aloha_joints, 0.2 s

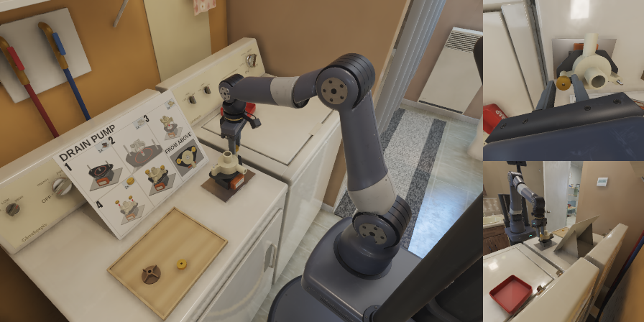R joints -1 35 72 0 73 -19, 557 13 118, 0 0 -100, -34 94 0, 34. Torso joints 511. Camera 42 553 757, 49 -54 -69, -75 -67 0
[-0.025, 0.606, 1.260, 0.002, 1.270, -0.326, 0.31, 0.511]

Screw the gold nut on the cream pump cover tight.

[-0.026, 0.604, 1.265, -0.002, 1.262, -0.768, 0.31, 0.511]
